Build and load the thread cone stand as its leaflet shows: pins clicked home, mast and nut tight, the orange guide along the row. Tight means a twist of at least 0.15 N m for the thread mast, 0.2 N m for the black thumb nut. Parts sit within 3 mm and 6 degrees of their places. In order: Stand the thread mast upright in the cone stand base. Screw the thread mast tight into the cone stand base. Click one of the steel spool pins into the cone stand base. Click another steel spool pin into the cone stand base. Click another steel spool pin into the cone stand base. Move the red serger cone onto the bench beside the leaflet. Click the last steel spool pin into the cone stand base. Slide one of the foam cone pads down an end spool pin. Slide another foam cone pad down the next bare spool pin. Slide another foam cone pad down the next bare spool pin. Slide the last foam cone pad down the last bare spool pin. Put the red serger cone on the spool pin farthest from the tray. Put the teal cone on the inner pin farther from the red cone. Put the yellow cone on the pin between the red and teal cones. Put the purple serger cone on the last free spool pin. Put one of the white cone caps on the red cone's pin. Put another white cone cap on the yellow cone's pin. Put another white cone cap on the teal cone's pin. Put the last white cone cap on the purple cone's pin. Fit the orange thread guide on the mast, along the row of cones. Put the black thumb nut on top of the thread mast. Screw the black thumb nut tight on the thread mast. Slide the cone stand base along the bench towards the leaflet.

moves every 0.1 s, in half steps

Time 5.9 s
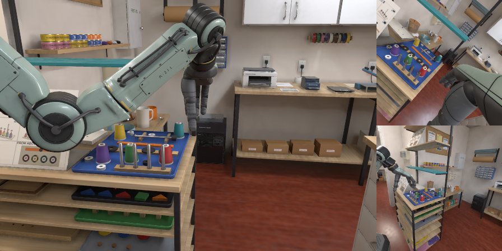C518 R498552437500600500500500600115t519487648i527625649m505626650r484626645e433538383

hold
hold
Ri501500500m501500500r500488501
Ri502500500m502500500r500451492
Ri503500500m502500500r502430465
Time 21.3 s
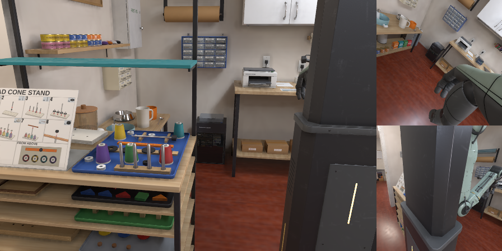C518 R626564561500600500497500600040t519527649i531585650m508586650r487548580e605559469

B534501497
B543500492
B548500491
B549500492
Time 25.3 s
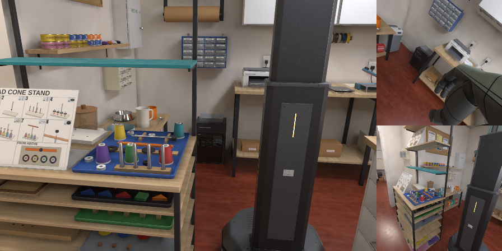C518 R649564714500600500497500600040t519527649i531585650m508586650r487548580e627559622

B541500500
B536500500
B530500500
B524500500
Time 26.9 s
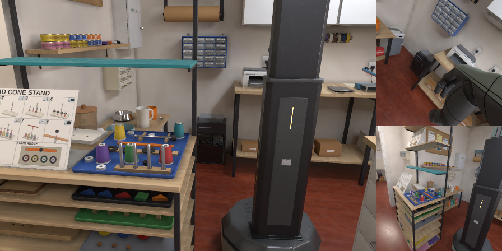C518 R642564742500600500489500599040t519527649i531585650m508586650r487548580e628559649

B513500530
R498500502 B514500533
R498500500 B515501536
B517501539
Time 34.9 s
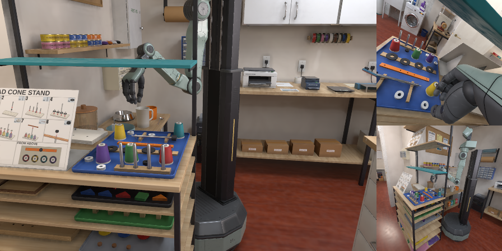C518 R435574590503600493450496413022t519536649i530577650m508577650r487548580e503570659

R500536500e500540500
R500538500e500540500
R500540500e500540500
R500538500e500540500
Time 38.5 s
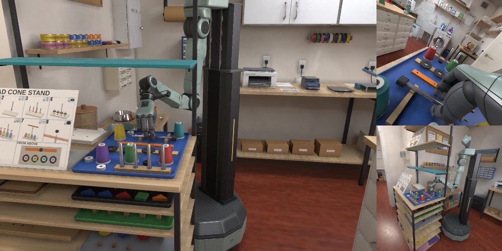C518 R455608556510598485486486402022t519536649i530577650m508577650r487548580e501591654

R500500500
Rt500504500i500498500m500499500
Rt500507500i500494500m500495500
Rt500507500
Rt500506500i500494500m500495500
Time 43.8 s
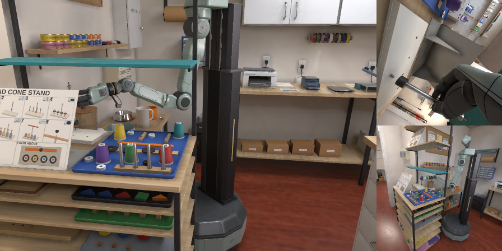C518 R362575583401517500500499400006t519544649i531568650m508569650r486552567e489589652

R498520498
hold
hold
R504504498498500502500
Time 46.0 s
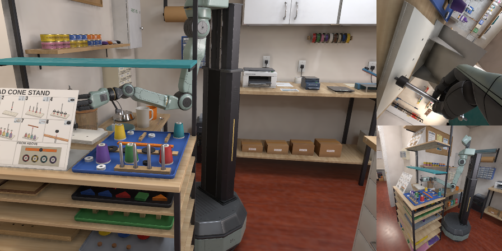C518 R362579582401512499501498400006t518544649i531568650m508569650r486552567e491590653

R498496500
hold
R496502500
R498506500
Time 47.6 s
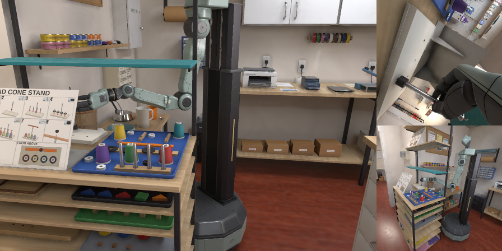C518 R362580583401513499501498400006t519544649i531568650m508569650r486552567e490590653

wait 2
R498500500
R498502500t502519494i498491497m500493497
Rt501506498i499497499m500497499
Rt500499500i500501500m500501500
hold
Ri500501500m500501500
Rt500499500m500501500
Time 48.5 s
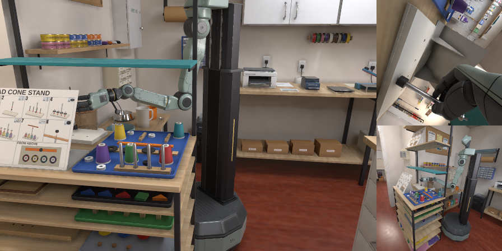C518 R361581583401512499501498400010t519542649i531571650m508571650r486552567e491590653

Rt500497500i500503500m500503500
Rt501493499i500507499m500507499r500498503
Rt501491499i500509499m500509500r500497507
Rr500497508
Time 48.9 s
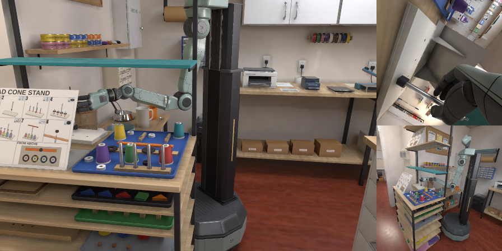C518 R361581583401512499501498400026t520534648i531578649m508579649r487549572e490590653

Rt500497500m500502500r500499507
Rr500500505
Rm500499500
Ri500499500r500500502
hold
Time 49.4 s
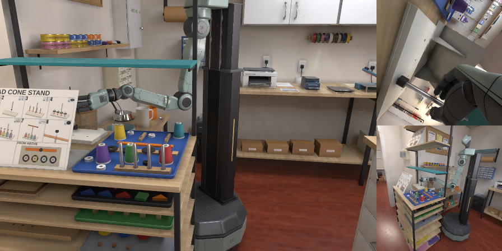C518 R361581583401512499501498400028t519532648i531580649m508580650r487549579e490590653

hold
R520498502
R537494505498502496500t500498500i500503500m500503500
R538490517493504487500t500497500
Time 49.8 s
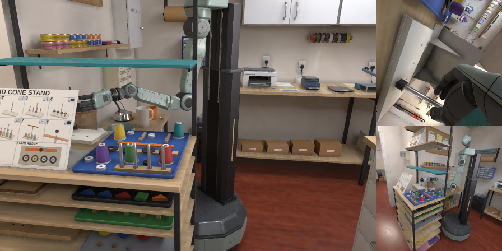C518 R366580584401515499500496400031t519531649i531581649m508581650r487549579e494590655

R529490532490506477500
R513492541488508471500
R502494544485508467500
R496494545487508467500
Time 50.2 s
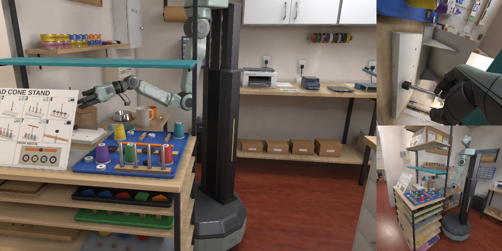C518 R369579593407537502493487401034t519529649i531582649m508582650r487549579e495591656

R491494543489508467500
R485496543489508465500
R479500544489508465500
R473500540491508465500
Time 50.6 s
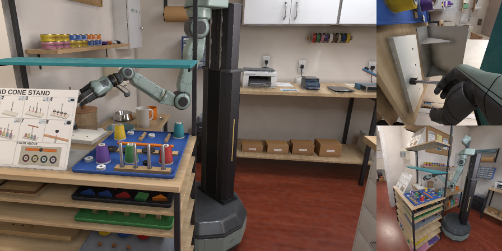C518 R367580603420560503483482403034t519529649i531582649m508582650r487549579e487589656

R471504538491506465500
R471508532491506465500
R472510526493506464500
R473512516493506464500
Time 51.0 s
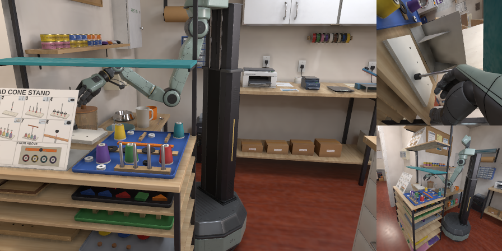C518 R361583609440580501474482405034t519529649i531582649m508582650r487549579e473585655

R475516508491506465500
R478520500493506464500
R479522494493506464500
R481524488493504464500
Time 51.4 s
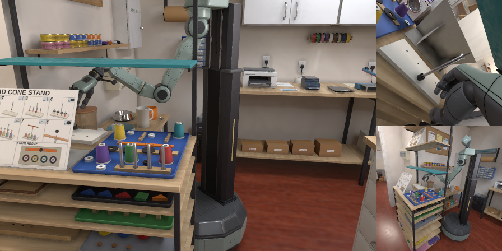C518 R357588609464593498465485407034t519529649i531582649m508582650r487549579e460579654

R483526483493504464500
R482524477491506465500
R482524473491506467500
R486522471491506467500
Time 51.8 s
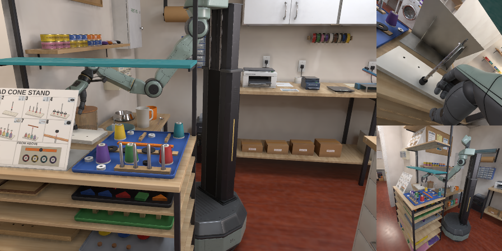C518 R355594604488599494459489409034t519529649i531582649m508582650r487549579e448571652

R487520467491506467500
R487518461491506467500
R486518457491506467500
R488516457489506469500
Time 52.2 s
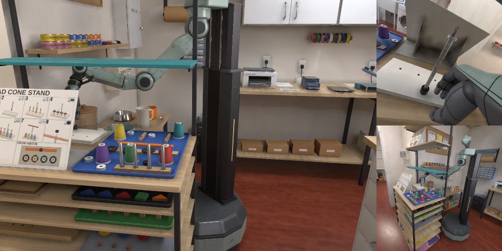C518 R353599594517598486452496412034t519529649i531582649m508582650r487549579e437560649

R491514461490506473500
R499514466494506478500
R508514471495504486500
R516514477498502494500
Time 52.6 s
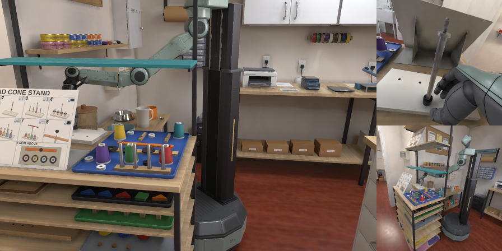C518 R354602586532593481449500414034t519529649i531582649m508582650r487549579e431552646

R524512480
R527512484500500500500
R523510486498500500500
R513506493
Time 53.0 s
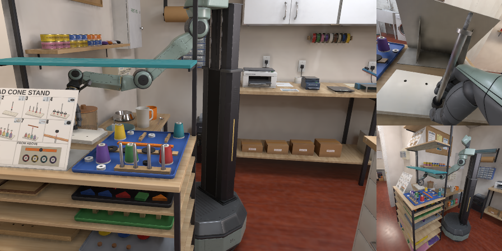C518 R359604583532593481449500414034t519529649i531582649m508582650r487549579e435557644

hold
hold
hold
R498502502t500504500i500498500m500497500
Rt500507500i500495500m500493500
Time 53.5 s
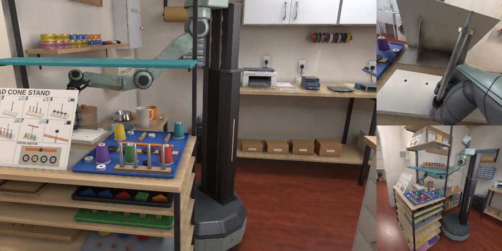C518 R359604583532593481449500414031t519531649i531581649m508581650r487549579e435557644

Rt500510500i500491500m500491500
R500500500500504500500t500504500i500494500m500495500
R500500502500522500500t500501500i500496500m500496500
R502500502500542500500t500503499i499500500m500498499
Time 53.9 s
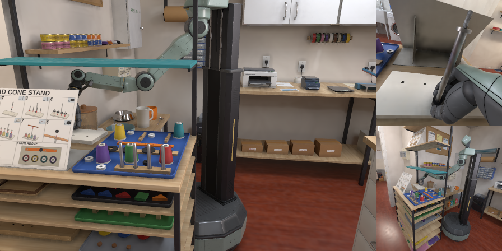C518 R359604583529593477439500421020t519536649i531575650m508574650r487549579e438560645

R504500502500552500500t501510497i499497499m500496498r500500498
R506500504500560500500t502516495i499494498m500494497r500500496
R506500502500566500500t503518495i499492497m500493497
R506500500500566500500r500500497
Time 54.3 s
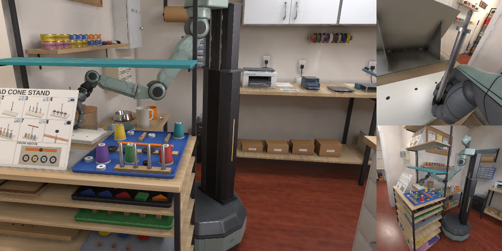C518 R359605583516593466410500457017t518538648i531574649m508574649r487549576e453573646

R506500500500564500500r500500497
R506500500500564500500r500500497
R506500498500564500500t504516495m499492497r500501497
R506498498500562500500i499492498r500501497
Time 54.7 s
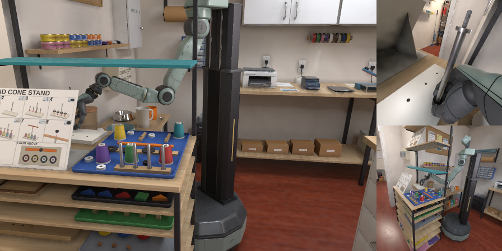C518 R360605583498592462400500505017t518539648i531575649m508574649r487550572e465579643

R504498496500562500500
R504500496502564500500r500501497
R504500496502564500500
R504500494500564498500
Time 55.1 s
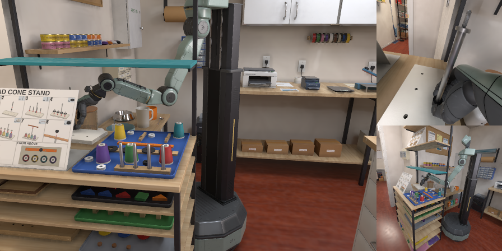C518 R360605583480592467414500552017t519539648i531574650m508574649r487551569e468579637

R504500494500568498500r500501499
R501500492502572498500
R501500492502572498500
R501500492500570498500t503511497i499494498m500495498
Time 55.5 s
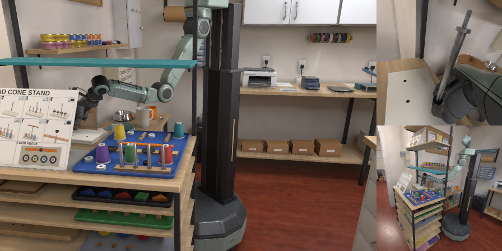C518 R360605583466592482453501588017t518539648i531574650m508574649r487552568e463572624

R499500492500562498500t501503499i500498499m500498499
R499500492502554498500t500499500i500501500m500501500
R500500494502536498500
R498500498500496498500t501499500i500501500m500501500
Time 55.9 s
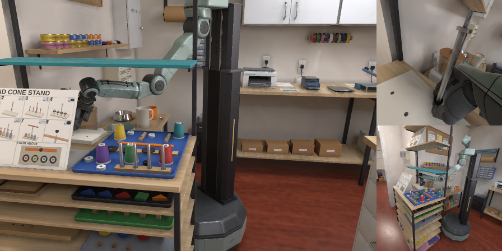C518 R360605582463593494483500599020t518537648i531576650m508576650r487552568e454559613

R500498502500462500500t501499500i500501500
R500498506500444500500t500496500i500503500m500502500
R496500506500434500500t500495500i499505500m500505500r500498504
R496500504500430500500t501496500m500506500r500497507
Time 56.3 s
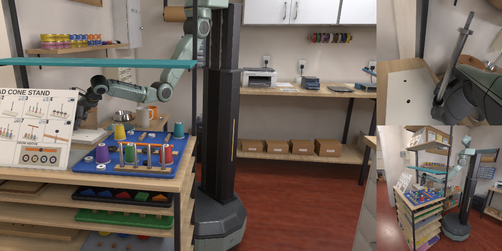C518 R360604582470593478443500582028t518533648i531580650m508580650r487550570e462571624

R496500506500428502500i500502500m500503500r500497508
R496500506500428502500r500499507
R498500506498432500500
R496500504498436500500t500499501r500500503
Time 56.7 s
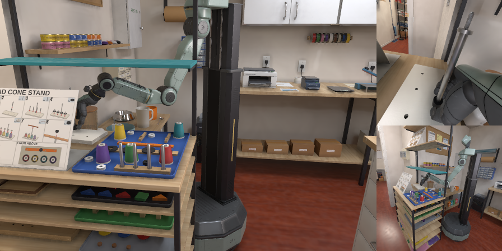C518 R360604583485593466409500541031t519532648i531581650m508582650r487548578e467579636

R494500502498436502500
R494500502498438500500r500500501
R494500502498438500500
R494500500500438500500
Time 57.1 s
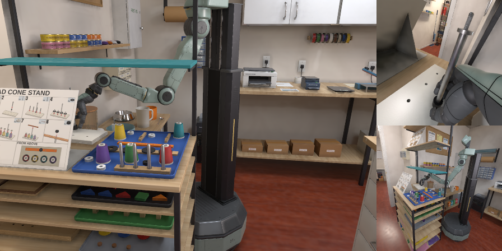C518 R360604583500593463400500500031t519531649i531581650m508582650r487548580e464579643

R494502500500438500500
R494502500498438498500
R494502500498436498500t500504500i500497500m501497500
R494500498500434498500t500506500i500494500m501494500
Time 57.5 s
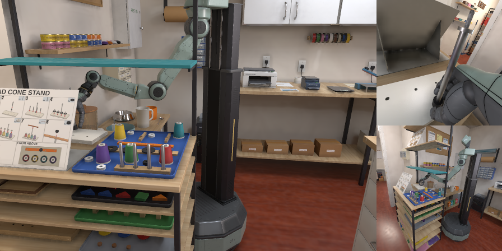C518 R359605583519593469415500447028t519533649i531580650m508580650r487548580e454574646

R496498498500434498500t500506500i500496500m500496500
R496498498498440498500t500505500i500495500m500495500
R496498496498446500500t500500499i500495500m500495500
R496498498500472500500t500502499i499500500m500501500
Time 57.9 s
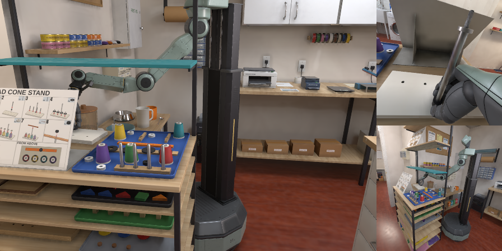C518 R359605583530593478443499418020t519536649i531575650m508574650r487548580e438561645

R500498502500516498500t501509498i499498499m500499499r500500499
R504500504500544500500t501517496i499496498m499496498r500500496
R508500501500556500500t502520494i499492497m499493497
R506500500500564500500r500500496
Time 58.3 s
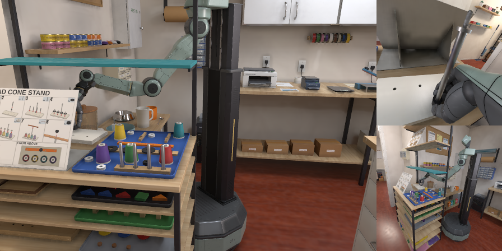C518 R359605584522593470420500440016t518539648i531575650m508574649r487548576e447569646

R506500498500568500500i498490497m500493497r500500497
R506500498500568500500r500500497
R506498498500566500500t504517495r500501497
R506498498500564500500r500501497
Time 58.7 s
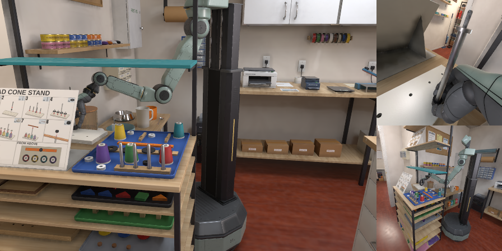C518 R360605584507593463402500481016t518539648i530575650m508574649r487549573e461578645

R504498496498562500500
R504498496500562500500r500501497
R504498494500562500500
R504498494500564500500
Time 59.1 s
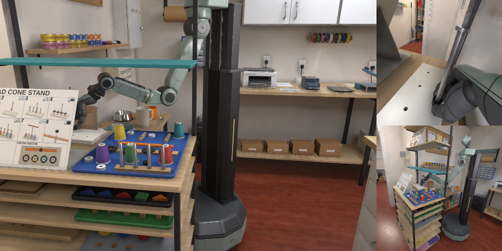C518 R360605584490593464404500528016t518539648i530575650m508574649r487550569e467580640

R504498494500566500500r500502498
R503498492500568500500
R501498492502570500500
R501500490502572500500
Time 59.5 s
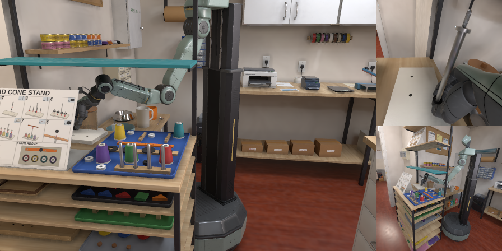C518 R360605583471593476436500577016t518539648i530575650m508574649r487552567e466576630

R499500490500574500500i499491498
R499500492500568500500t502508498i499496499m500497499
R497498492500558500500t501500500i500500499m500499500
R497498492500552498500t500499500i500501500m500501500
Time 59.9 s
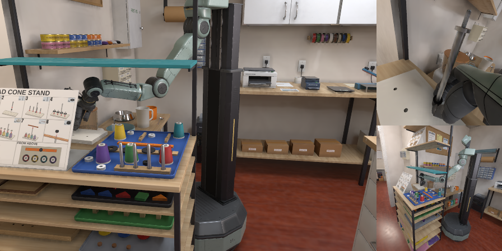C518 R360605582463592492479500598018t517538648i531576650m508575649r487552567e457564616

R498498494500534498500t501499500
Rt501499500i500501500m500501500
R498498500500504500500t501498500i500501500m500501500
R500500500t501494500i500505500m500504500r500499501
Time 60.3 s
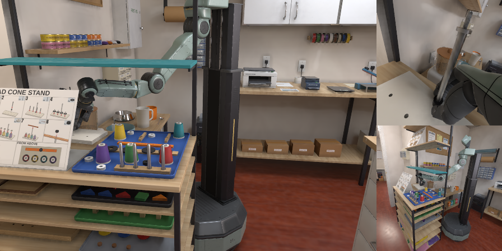C518 R360604582462593496490500600023t518536648i531577650m508577649r487552567e452557612

Rm500506500r500498506
Rt501496500i500503500m500504500r500497508
Rt501499500m500501500r500497508
R500498502500492500500r500499506
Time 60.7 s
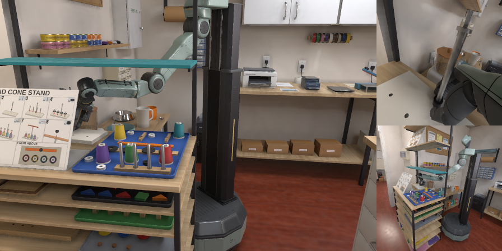C518 R360605582463593496489500599031t519531648i531581650m508582649r487548576e452557612

R500498504500472500500r500500504
R500500506500456500500
R500500506500446500500
R500500506500436500500r500500501
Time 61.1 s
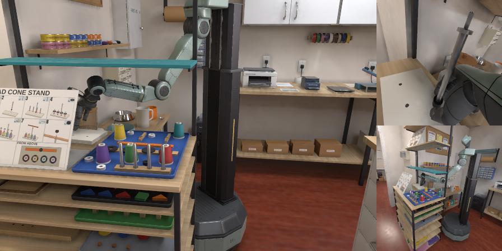C518 R360604582466593485461501592031t519531648i531581650m508581649r487548579e459568620

R498500506500430502500
R496500506500430502500
R496500506500430502500
R496500504498432502500
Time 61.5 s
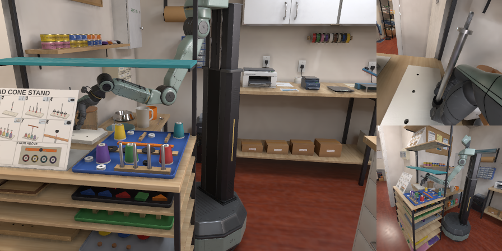C518 R360604583480593469415500553031t519531648i531581650m508581649r487548580e467578633

R496500502498436500500
R496500502498438500500
R494500502498438500500
R494500502498438500500
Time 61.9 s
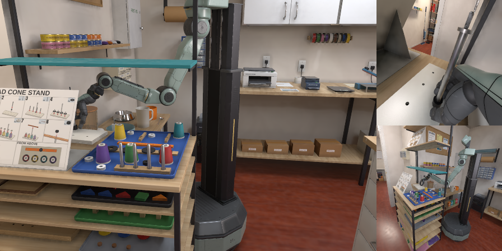C518 R360605583495593464401500513031t519531648i531581650m508581649r487548580e466580642

R494500502498438500500
R494500500498436498500
R494500498498436498500
R492500499500434498500t500502500i500497500m500498500
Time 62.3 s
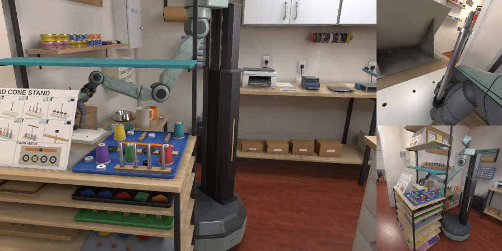C518 R360605583515593466409500459031t519531648i531581650m508581649r487548580e457576645

R494500498500432498500t500504500i500495500m500494500
R494498498498436498500t500504500i500495500m500492500
R494498498498442500500t500504500i500495500m500496500
R496498496500446500500t500503500i500495500m500501500
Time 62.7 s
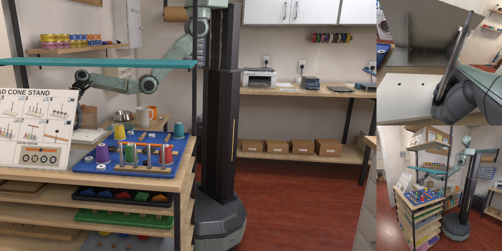C518 R359605583529593477438500421021t519536649i531575650m508575650r487548580e442564646

R500498498500472498500t500503500i500498500
R502498502500516498500i500498499m500498499
R504500504500544500500t501509497i499495498m500494498r500500497
R506498502498556500500t502515495i498492497m500491497r500500496
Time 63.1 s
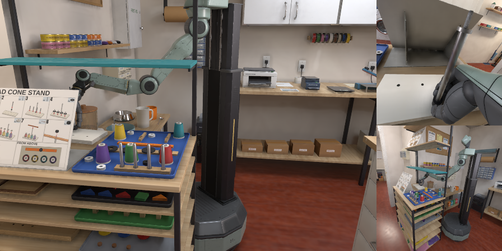C518 R359605584526593473428500431018t519538648i531575650m508575649r487549578e443565646

R506500502500564500500t502516495i498491497
R506498502500568500500m500492497r500500497
R506498502500566500500t503515496r500500497
R506498500500564500500r500500497
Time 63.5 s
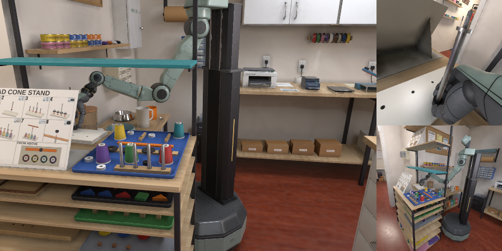C518 R360605584510593464403500474017t519538648i531574650m508574649r487549574e458576645

R506498500500564500500r500501497
R506498498500564500500r500501497
R506498498500562502500
R506498498500562502500r500501497
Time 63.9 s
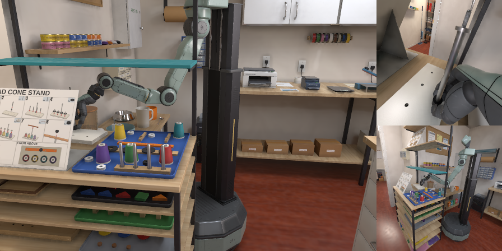C518 R360605583491592463403500523017t519538648i531574650m508574649r487550570e467580642

R506498496502564500500
R504498496502566498500
R504498494500568500500i499491497r500502499
R504498494500570500500
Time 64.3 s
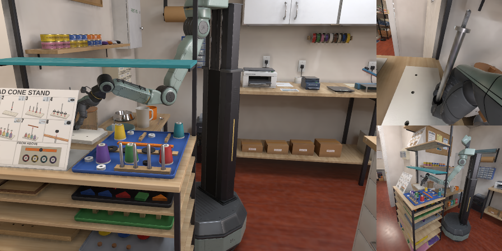C518 R360605583474592472426500568017t519538648i531574650m508574649r487552568e467578633

R504498494502570498500
R501498492502572498500t502515496m499493498
R501498492502568500500t501507498i499496499m500497499
R500498494502558500500t501500500i500501500m501500500
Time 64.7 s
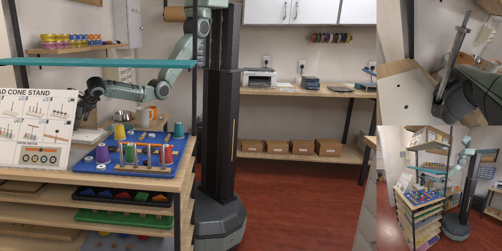C518 R360605583464592486465500594018t519538648i531574650m508574649r487552568e459567619

R500498494500550498500t500499500m500501500
R500498498500516498500i500501500
R500498502500474498500t501499500i500501500m500500499
R500500504500452498500t501498500i500502500m500501499
